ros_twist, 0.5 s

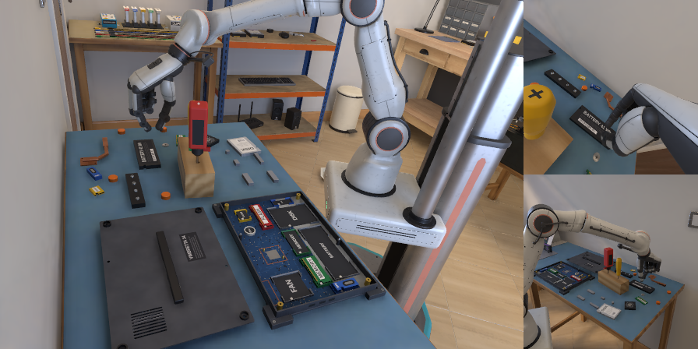R 713 103 885, 0 1 -100, 82 57 1, 2, tips 22 47 175, 23 79 176, 9 62 104, -14 57 93, -30 56 84. Base. Camera 361 1015 1345, 3 -85 -52, -99 -11 13

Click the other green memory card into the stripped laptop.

twist: {linear: {x: -0.027, y: -0.048, z: -0.007}, angular: {x: -0.01, y: 0.01, z: -0.27}}
gripper: {position: 0.004}
thumb: {thumb_x: 0.001, thumb_y: 0.006, thumb_z: -0.001}
index: {index_x: 0.000, index_y: 0.001, index_z: 0.000}
middle: {middle_x: -0.002, middle_y: 0.000, middle_z: 0.000}
ring: {ring_x: 0.003, ring_y: 0.000, ring_z: 0.000}
little: {little_x: 0.001, little_y: 0.000, little_z: -0.001}
cmd_vel: {linear: {x: 0.000, y: 0.000}, angular: {z: 0.000}}
